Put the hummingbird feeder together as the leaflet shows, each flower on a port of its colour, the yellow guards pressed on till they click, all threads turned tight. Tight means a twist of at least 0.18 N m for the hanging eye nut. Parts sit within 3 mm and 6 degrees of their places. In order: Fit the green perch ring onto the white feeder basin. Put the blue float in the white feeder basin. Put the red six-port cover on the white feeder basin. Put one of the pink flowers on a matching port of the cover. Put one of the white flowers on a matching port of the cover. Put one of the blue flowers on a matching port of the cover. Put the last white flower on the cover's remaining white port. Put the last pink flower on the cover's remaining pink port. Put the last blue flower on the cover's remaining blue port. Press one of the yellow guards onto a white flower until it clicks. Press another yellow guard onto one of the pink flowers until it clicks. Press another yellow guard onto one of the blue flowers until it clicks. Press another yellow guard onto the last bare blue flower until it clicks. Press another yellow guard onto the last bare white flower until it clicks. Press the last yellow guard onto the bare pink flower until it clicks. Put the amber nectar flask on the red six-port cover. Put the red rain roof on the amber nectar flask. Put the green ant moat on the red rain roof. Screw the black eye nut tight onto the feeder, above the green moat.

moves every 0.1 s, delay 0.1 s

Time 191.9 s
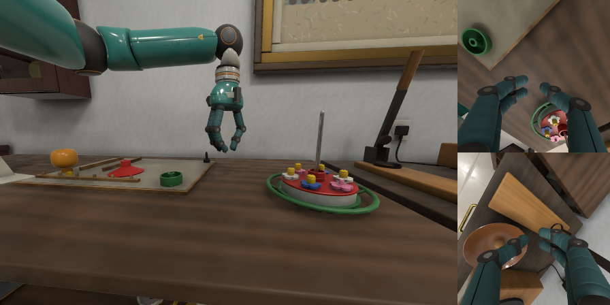C510 R628495322487591538446461575015t500483645i512516647m488516647e618442227 L497510346501600499574500567018t500518646i512483647m488483647e423460332 E531510

L455503503500468500500
L454504503500469500500
L455504503500469500500
L455503503499469500500
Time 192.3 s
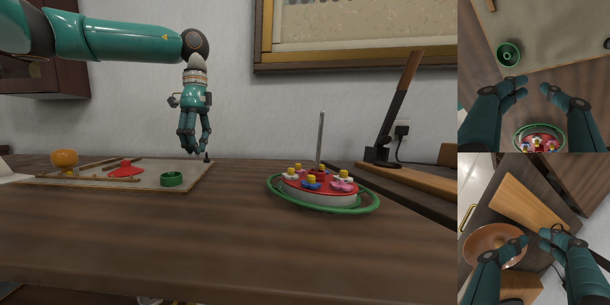C510 R628496322487592538446461575015t500483645i512516647m488516647e618442227 L477511348501600500535500594018t500518646i512483647m488483647e406456323 E531510

L455503502500469500500
L455503502500469501500
L455504502500469501500
L455504502500469500500e480487470
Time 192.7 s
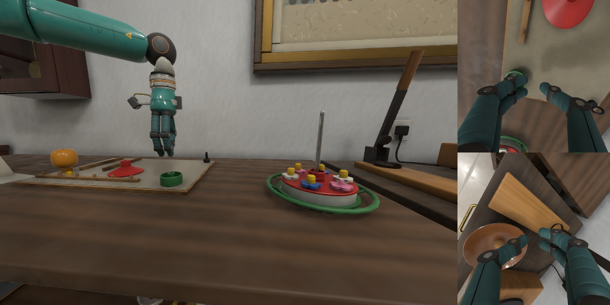C510 R628496322487592538446461575015t500483645i512516647m488516647e618442227 L457513349501600500488500599018t500518646i512483647m488483647e393449310 E531510

L454503502500469500500e483487470
L455503502500469500500
L454504502500469501500
L454504502500469500500
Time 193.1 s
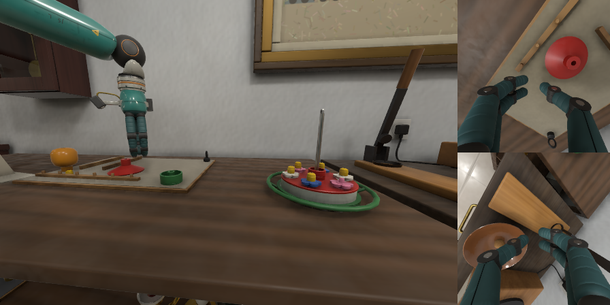C510 R630495324487591538446461575015t500483645i512516647m488516647e620442229 L439514352501600500444500583018t500518646i512483647m488483647e386442299 E531510

L454504503500469500500
L454504502500469501500
L454504502500469501500
L455504502500469500500e496495486
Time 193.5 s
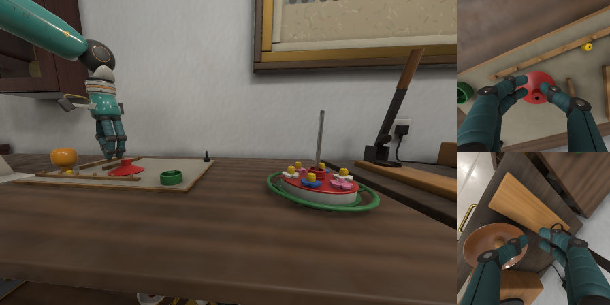C509 R630496324487592538446461575015t500483645i512516647m488516647e620443229 L419516353501600501413500548018t500518646i512483647m488483647e384437289 E531510

L456504502500470500500
L460504502500472501500
L467504501500477501500
L475502501501483501500
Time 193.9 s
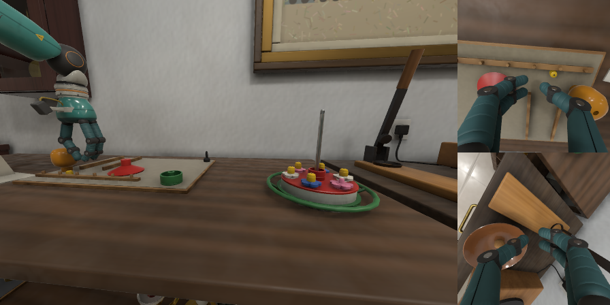C510 R629495322487592538446461575015t500483645i512516647m488516647e618442227 L398518352501600501400501505018t500518646i512483647m488483647e381434283 E531510

L483501501500489501500
L490501501500494500500
L496501500500497500500
L498500500
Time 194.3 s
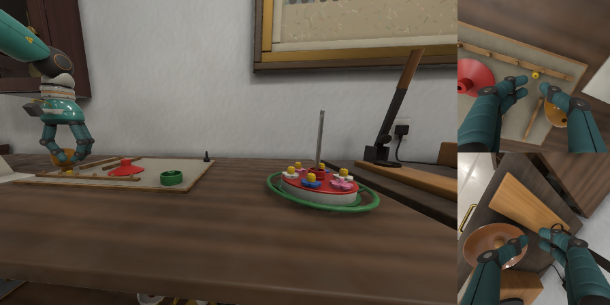C510 R629495322487592538446461575015t500483645i512516647m488516647e618442227 L390518352500600501401500487018t500518646i512483647m488483647e381433282 E531510

L499500500
hold
hold
hold
L500510500
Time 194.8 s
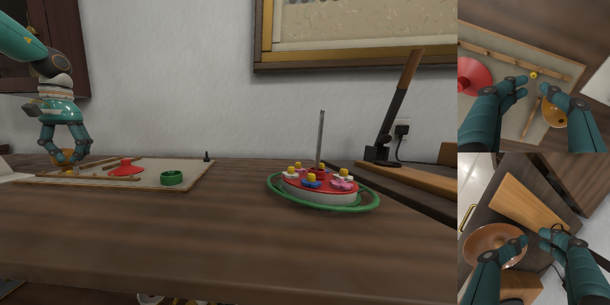C510 R629495322487592538446461575015t500483645i512516647m488516647e618442227 L389518352500600501401500485018t500518646i512483647m488483647e381433282 E531510

L500519500
L500519500
L500514500500499500500
L500509500
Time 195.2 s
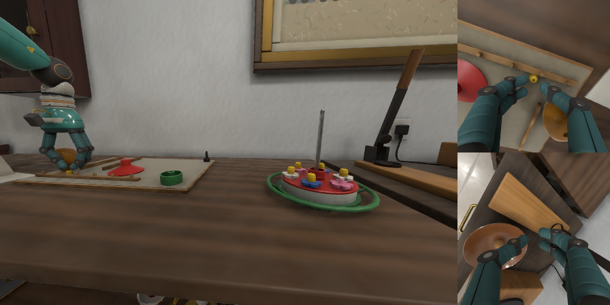C510 R629495322487592538446461575015t500483645i512516647m488516647e618442227 L389524352500600501401500486018t500518646i512483647m488483647e381434284 E531510

L500505499
L500502500
L500501500
Le498503499
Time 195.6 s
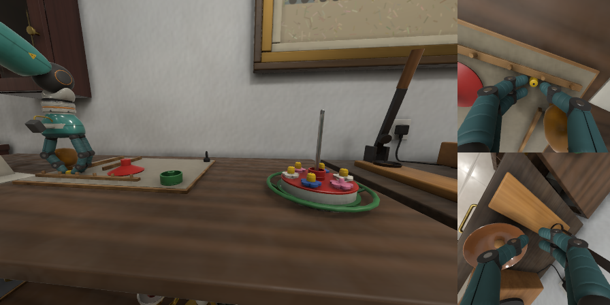C510 R629495322487592538446461575015t500483645i512516647m488516647e618442227 L390527352500600501401500485018t500518646i512483647m488483647e382435285 E531510

hold
hold
L500499500t500495500i500504500m500505500
Lt500494500i500505500m500506500
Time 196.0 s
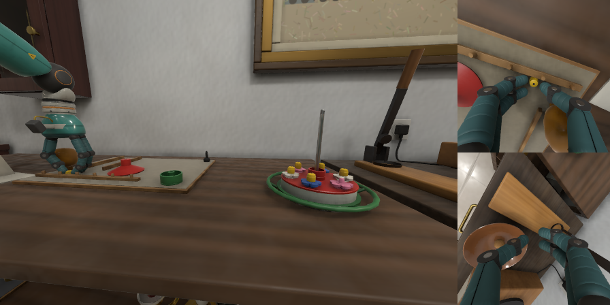C510 R629495322487592538446461575015t500483645i512516647m488516647e618442227 L390527352500600501401500485018t500518646i512483647m488483647e381435285 E531510

Lt500494500i500505500m500506500
Lt500498499i500501499m500502499
Lt500494497i500504498m500504498
L500499499t500491496i500507497m500506497
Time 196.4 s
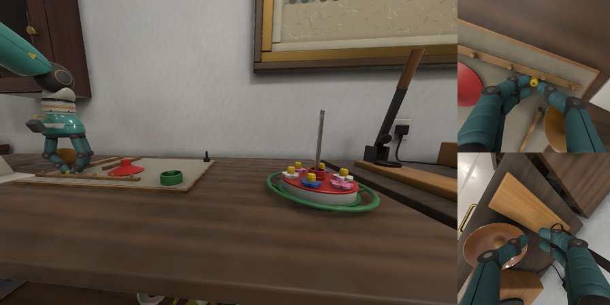C510 R629495322487592538446461575015t500483645i512516647m488516647e618442227 L390527352500600501401500485008t500513646i512486647m488489647e381435285 E531510

L501493499500501500500t500495498i500505499m500504499
L505486500500503500500t500495498i500507498m500503499
L517484499500509500500
L530486497500517500500i500508497
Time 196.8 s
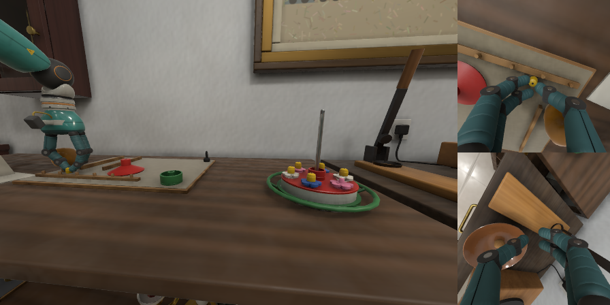C510 R629495322487592538446461575015t500483645i512516647m488516647e618442227 L390524352500600501401500487003t500510644i512486647m488493645e381434284 E531510

L541488495500524500500m500501500
L547489493500528500500e500504503
L551490492499530500500e500506507
L551491492499531499500e501507511
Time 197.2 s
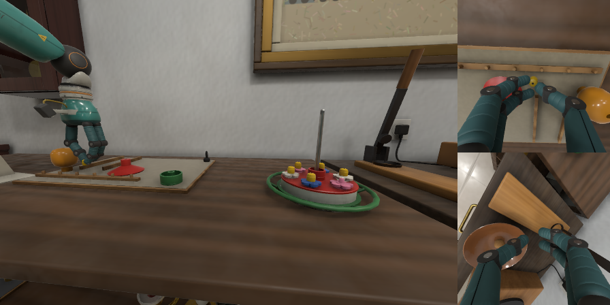C510 R629495322487592538446461575015t500483645i512516647m488516647e618442227 L407518350500600502402500520003t500510644i512486646m488494644e381434283 E531510

L550493490499531499500e502507514
L548495489500531499500e504508516
L548496489500531500500e505510519
L548497488500531500500
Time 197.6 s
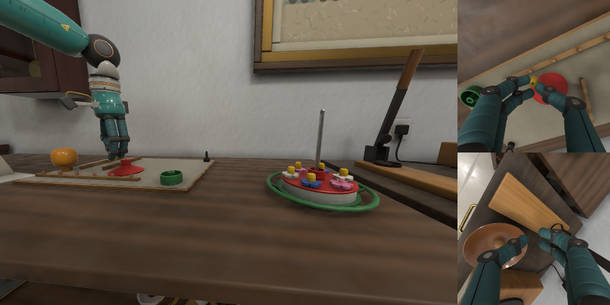C510 R629495322487592538446461575015t500483645i512516647m488516647e618442227 L429515346501600501421500562003t500510644i512487646m488494645e382437289 E531510

L546497487499531499500
L545497487499530499500
L544498487500530500500i500509497
L544499486500531500500
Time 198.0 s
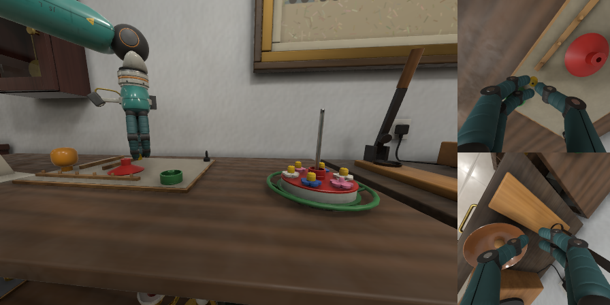C510 R630495324487592538446461575015t500483645i512516647m488516647e620442229 L450514342501600500457500590003t500510644i512487646m488494645e388443301 E531510

L543499485499531499500m500501500
L541499485499531499500t500495498
L540499484500530499500e527514529
L540499484500530499500i500509496
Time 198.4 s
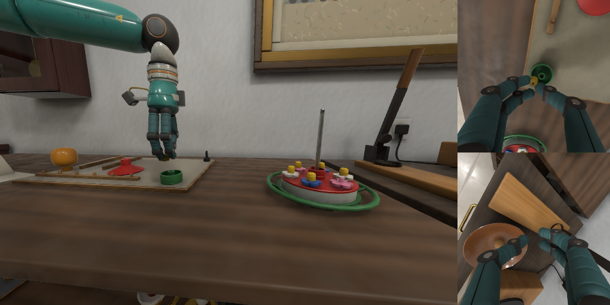C510 R630495324487592538446461575015t500483645i512516647m488516647e620442229 L469513335501600500503500600002t500510644i512487646m488495645e397451315 E531510

L539500483500531500500
L538501483500531500500
L537500483500531499500
L536499483500530499500e539509520
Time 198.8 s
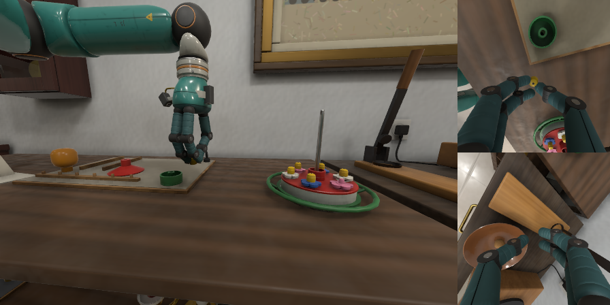C510 R629495322487592538446461575015t500483645i512516647m488516647e618442227 L485513326501600499548500588002t500510644i512487646m488495644e409457325 E531510

L535499482500531500500
L532500484500529500500
L520500490499518499500t500494498i500510496m500501499
L507500496
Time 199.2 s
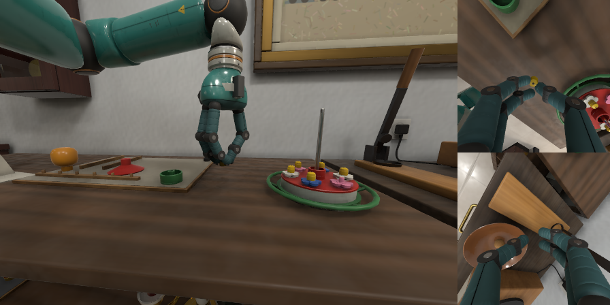C510 R630495324487592538446461575015t500483645i512516647m488516647e620442229 L502513320500600499582500558002t500510644i512487646m488495644e428462335 E531510

L500500499500500500500
hold
hold
L514500494500513500500
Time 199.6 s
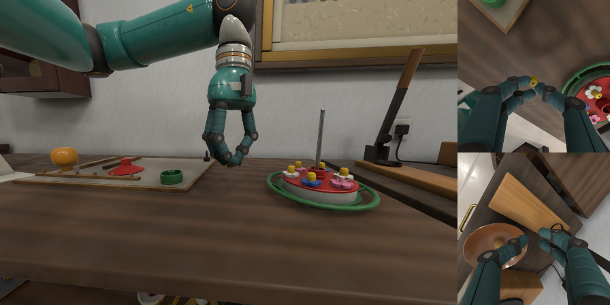C510 R630495324487592538446461575015t500483645i512516647m488516647e620442229 L503513319500600499585500553001t500510645i512487646m488496644e430462335 E531510

L527500486500526500500
L532500483500531500500
L531500484500531500500
L529501485500531499500
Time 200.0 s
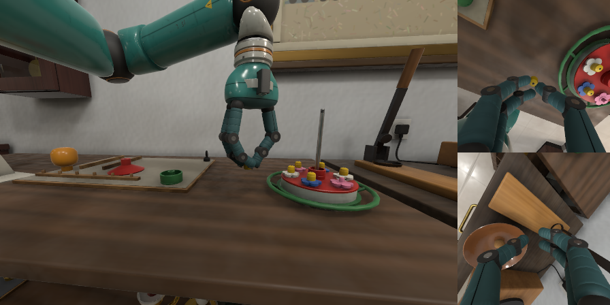C510 R630495324487592538446461575015t500483645i512516647m488516647e620442229 L513513314500600499597500525001t500510645i512487646m488496644e442465337 E531510

L528501486500531499500t500495498i500509497m500499501
L527500487500531500500e532501499
L525500488500531500500e531500497
L524500489500531499500e528501496
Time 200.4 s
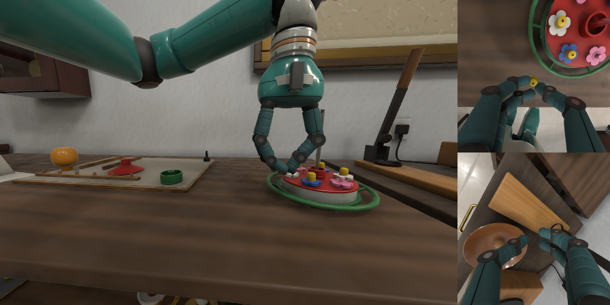C510 R630495324487592538446461575015t500483645i512516647m488516647e620442229 L525513308499600499598500479002t500511645i512487646m488495644e457467338 E531510

L523501490500530499500
L522501492500531499500t500496499
L521501493500531500500
L519500496500531500500i500508497m500499500
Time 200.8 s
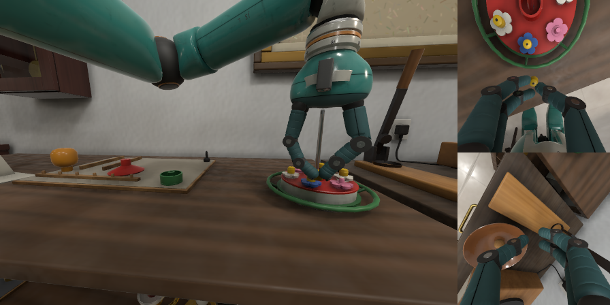C510 R629495322487592538446461575015t500483645i512516647m488516647e618442227 L533513302499600500578500437002t500511645i512487646m488495644e467467334 E531510

L517500498499531499500i500507497
L515501501499531499500t500496499i500506498m500498501
L514501503500531500500t500497499i500505498
L513501506501531500500
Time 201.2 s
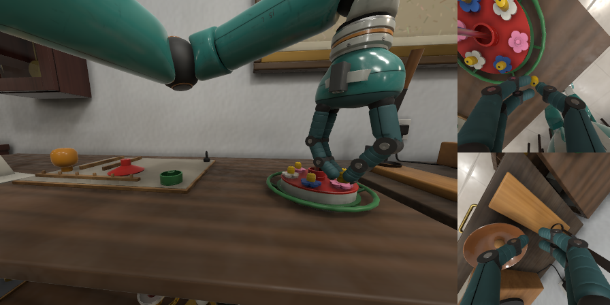C510 R629495322487592538446461575015t500483645i512516647m488516647e618442227 L541513301499600499541500409003t500512646i512488646m488494645e474468332 E531510

L512501508500531499500t500497499i500504499m500498501
L509501511500531499500t500498499
L508501513500531500500i500503499
L507501515500531500500t500499499i500503499m500498500
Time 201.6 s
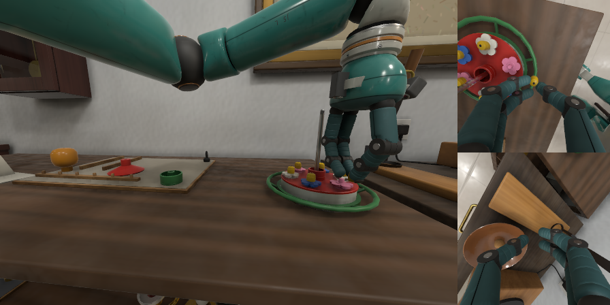C510 R629495322487592538446461575015t500483645i512516647m488516647e618442227 L546513304499600500496500400005t500512646i512487647m488493646e477468331 E531510

L506501516500531500500
L505501516500529500500
L504501515500526499500t500496498i500505498m500501499
L503500513500522499500t500493498i500507498m500504499
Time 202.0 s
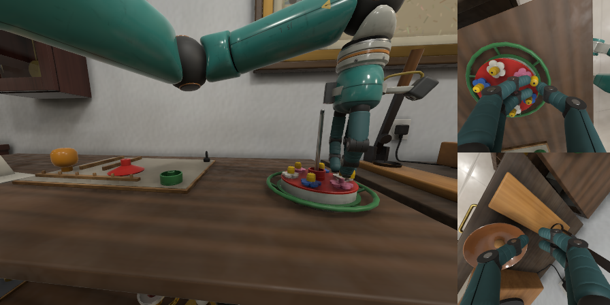C510 R629495322487592538446461575015t500483645i512516647m488516647e618442227 L549514311499600500452500412006t500512646i512487647m488491646e478468331 E531510

L501500511500517500500t500492497i500508497m500505498
L501500508501511500500t500491497i500509497
L501501505501506500500t500494497i500508497
L500500503500504500500t500495498i500507497m500500501
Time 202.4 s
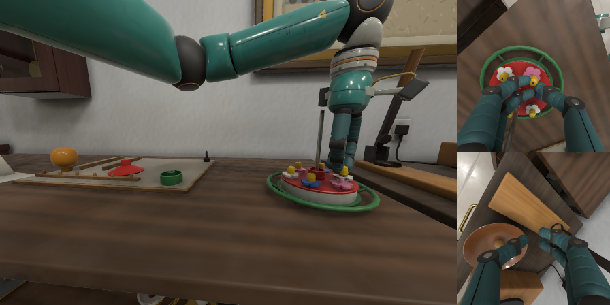C510 R629495322487592538446461575015t500483645i512516647m488516647e618442227 L550514316499600501431500427002t500510645i512487647m488495644e477468331 E531510

L500500501t500497499i500506498m500498501
Lt500498499
Lt500499500i500505498m500498501
Lm500498501
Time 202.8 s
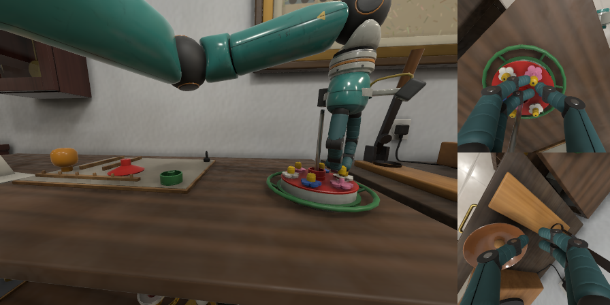C510 R629495322487592538446461575015t500483645i512516647m488516647e618442227 L550514317499600501429500430003t500511645i512487647m488494645e477468331 E531510

hold
L500500500500501500500i500504499
L500500500500503499500t500498499i500503499m500498500
L500501500500505498500t500499499
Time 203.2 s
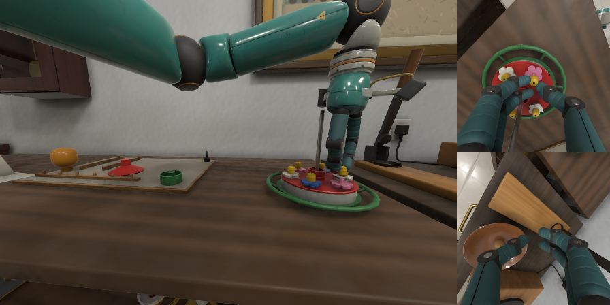C510 R629495322487592538446461575015t500483645i512516647m488516647e618442227 L550514317499600501428500430004t500512646i512487647m488493646e477468331 E531510

L501502500500507497500i500502499
L501502500500508497500t500498499i500503499
L500501499500506497500t500495498i500505498m500502499
L500501499500504498500t500492497i500507497m500504499
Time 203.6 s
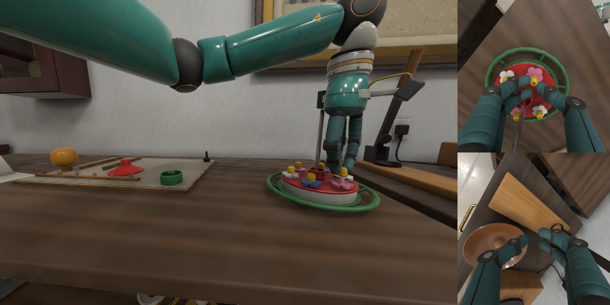C510 R629495322487592538446461575015t500483645i512516647m488516647e618442227 L550515317503600501422503438006t500512645i512487647m488491646e476469332 E531510

L500502500t500492497i500508497m500505499
L500503500500501500500
L500503500t500495498i500507498m500501500
L500503500t500497499i500506498m500499500
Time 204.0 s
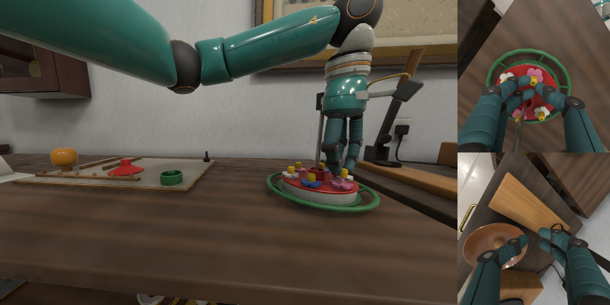C510 R629495322487592538446461575015t500483645i512516647m488516647e618442227 L550515316505600501420505441001t500510645i512487647m488495645e475470332 E531510

L500504500t500498499i500505498m500498501
L500504500t500499500m500497501
L500504500t500499500i500504499m500497501
L500504500t500499500
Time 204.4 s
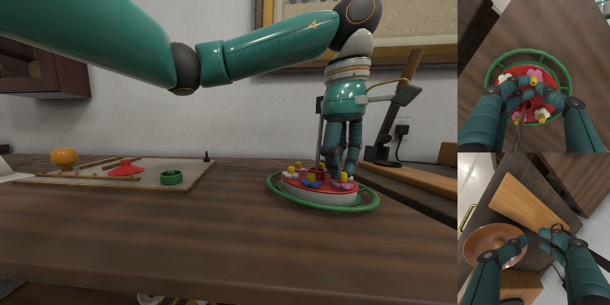C510 R629495322487592538446461575015t500483645i512516647m488516647e618442227 L550517316505600501420504441003t500511645i512487647m488494645e475471332 E531510

L500503500
L500503500i500503499m500499500
L500504500t500499499
L500504500m500499500
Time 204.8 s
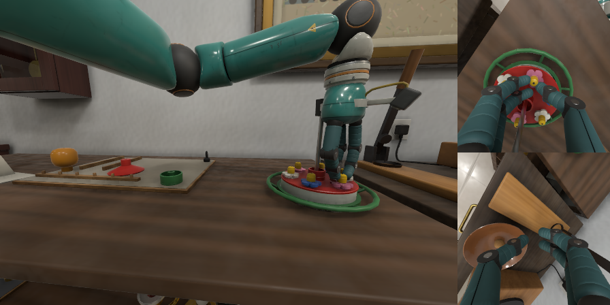C510 R629495322487592538446461575015t500483645i512516647m488516647e618442227 L550518317505600501420505441005t500512646i512487647m488492646e475471332 E531510

L500505500
L500505500t500496499i500505499m500501500
L500506500t500493498i500507498m500504499
Lt500491497i500509497m500506498
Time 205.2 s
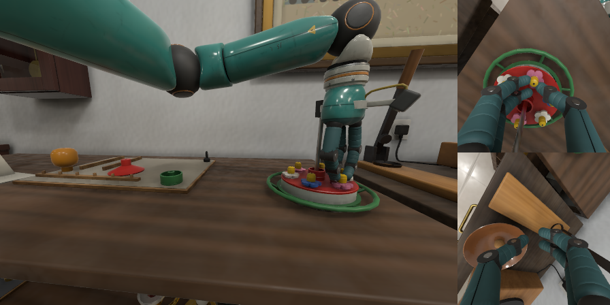C510 R629495322487592538446461575015t500483645i512516647m488516647e618442227 L550519317505600501420505441005t500512645i512487646m488491646e475472332 E531510

L500506500t500492497m500504498
Lt500494497i500508497m500502499
Lt500495499i500507498m500499501
Lt500496499m500498501
Lt500495499
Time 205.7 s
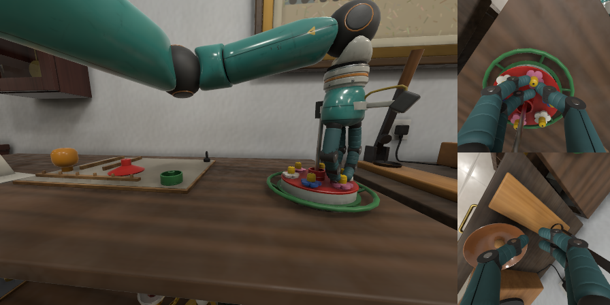C510 R629495322487592538446461575015t500483645i512516647m488516647e618442227 L550519317505600501420505441002t500511645i512487646m488495645e474472332 E531510

Lt500495498
L501502499t500496498i500506498
L502499499t500497499m500499500
L502497499
L501496499t500495499i500507498
Lm500501500
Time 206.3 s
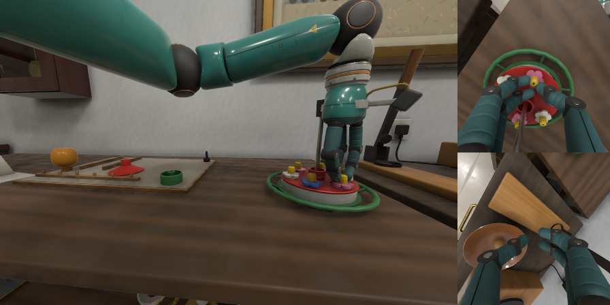C510 R630496324487592538446461575015t500483645i512516647m488516647e620443229 L552519318505600501420504441004t500511645i512487646m488494645e477472334 E531510

Lt500495498
L500498500t500496499i500506498m500500501
Lt500498499i500505498m500498501
Lt500499499
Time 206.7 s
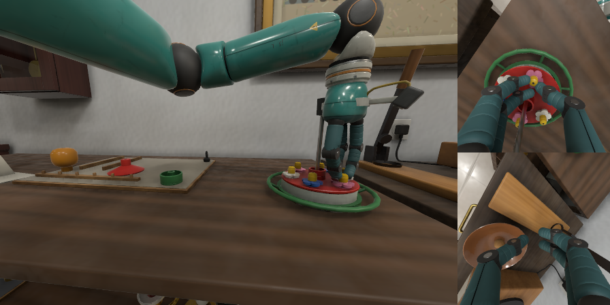C510 R630496324487592538446461575015t500483645i512516647m488516647e620443229 L552518318505600501420505441003t500511646i512487647m488494645e477472334 E531510

Lt500499499i500504498m500498500
Li500503499m500499500
L500501500t500499500i500501500m500501500
L500503500t500500501i500499500m500501500
Lt500502500i500498500m500499500
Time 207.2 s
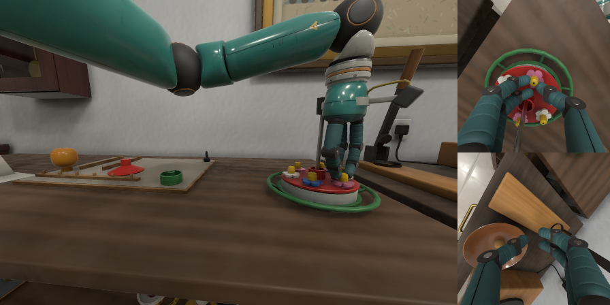C510 R629495322487592538446461575015t500483645i512516647m488516647e618442227 L550517316505600501420505441005t500512646i512487647m488492646e475471332 E531510

Lt500503500i500496500m500496500
Lt500505499i500495500m500495500
Lt500505500m500492501
Li500499500
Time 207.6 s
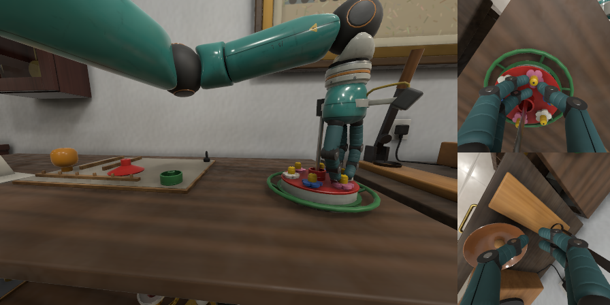C510 R629495322487592538446461575015t500483645i512516647m488516647e618442227 L550518316505600501420505441011t500515646i512483647m488490646e475471332 E531510

L500499500i500501500
L500491500
L500484500m500498500
L500488500
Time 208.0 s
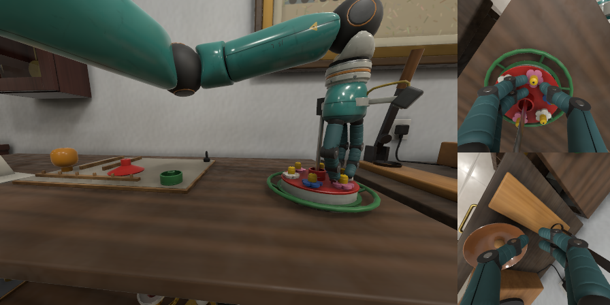C510 R629495322487592538446461575015t500483645i512516647m488516647e618442227 L550517316505600501419504441017t500518646i512483647m488484647e475470332 E531510

Lm500499500
hold
hold
Lt500508500i500492500m500492500
Lt500516500i500484500m500484500
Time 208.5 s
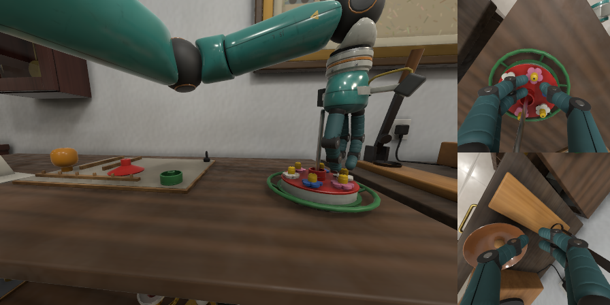C510 R629495322487592538446461575015t500483645i512516647m488516647e618442227 L550514316505600501420505441018t500518646i512483647m488483647e475469332 E531510

Lt500523500i500477500m500477500
Li500481499m500481500
Lt500511499
hold
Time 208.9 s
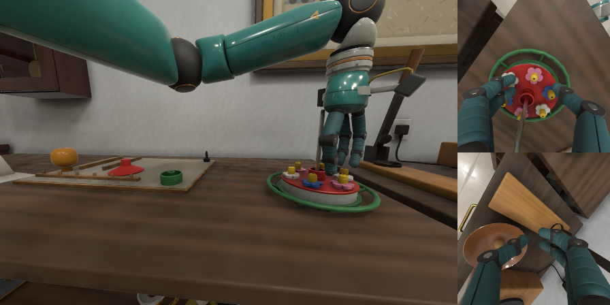C510 R629495322487592538446461575015t500483645i512516647m488516647e618442227 L550514316505600501420505441062t500540646i512461647m488461647e475469332 E531510

Li500498500
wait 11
L500495502500498500500
L500487505500495500500
L496477511501491501500
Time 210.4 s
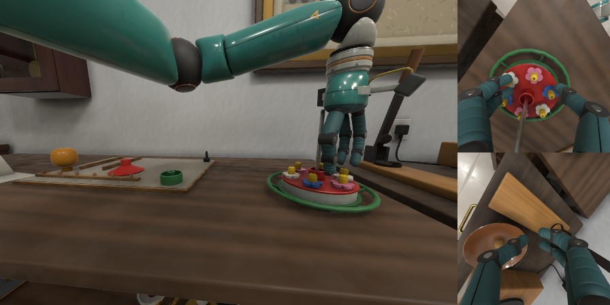C510 R629495322487592538446461575015t500483645i512516647m488516647e618442227 L550513317505600501420504440068t500543645i512458646m488458647e475469332 E531510

L489470518502487503500e493472501
L477469524503483504500e482467503
L464473528504481505500e469466504
L453480527503482505500e462472505
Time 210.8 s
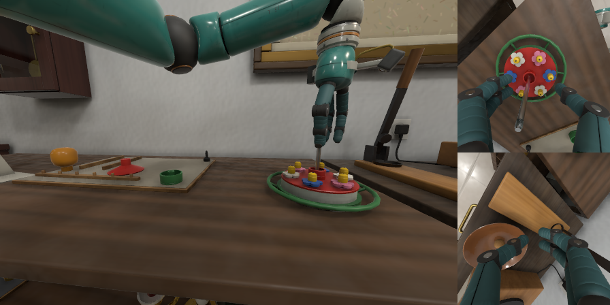C510 R630495324487592538446461575015t500483645i512516647m488516647e620443229 L547502326501600504433504426068t500543645i512458646m488458647e473459334 E531510

Re500499501 L448483524503482505500e457473502
L446487520502483506500e456479500
L445489518501484506500e456488499
L444490517501484505500e455488496
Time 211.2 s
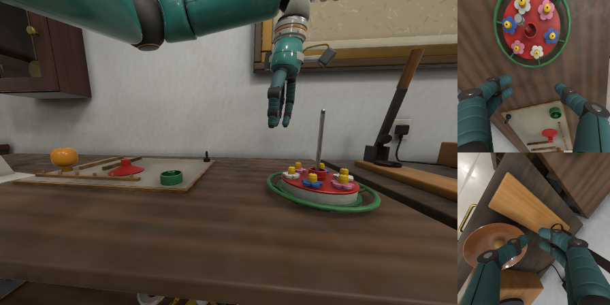C510 R629495322487592538446461575015t500483645i512516647m488516647e618442227 L523494335492599508455504411068t500543645i512458646m488458647e454447334 E531510

L442491516501484505500e454485492
L442492514501485505500e455489490
L443493513500485505500
L443493514500485505500
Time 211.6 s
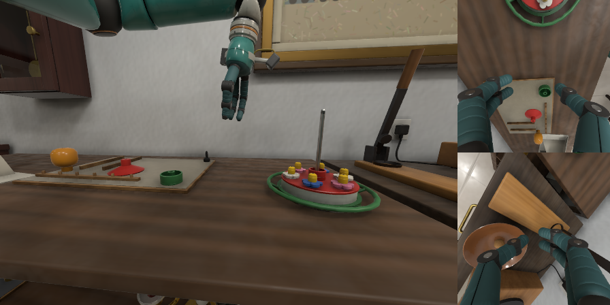C510 R629495322487592538446461575015t500483645i512516647m488516647e618442227 L498490342484599507477503403068t500543645i512458646m488458647e433442331 E531510

L443494514500485505500
L442496513500485504500
L442498512500485504500
L442499512499485504500
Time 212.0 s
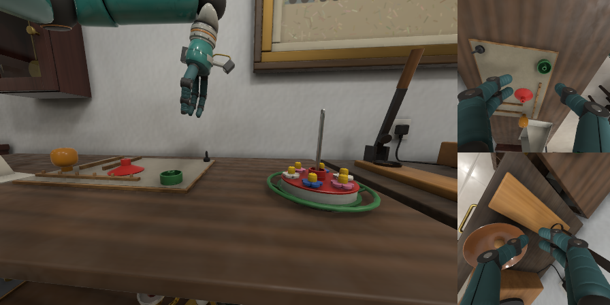C510 R630496324487592538446461575015t500483645i512516647m488516647e620443229 L474488349477597502499502400068t500543645i512458646m488458647e417444326 E531510

L441500512499485504500
L441501512499485504500
L441503511499485504500
L442506511499485503500
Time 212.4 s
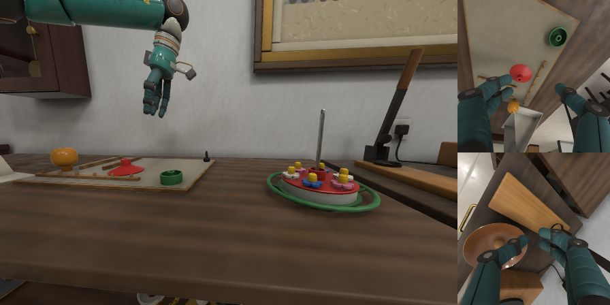C510 R630496324487592538446461575015t500483645i512516647m488516647e620443229 L449488354473596494522501402068t500543645i512458646m488458647e402445318 E531510

L442508510499485503500
L442511509500485502500
L442513509500485502500
L443515509499485502500
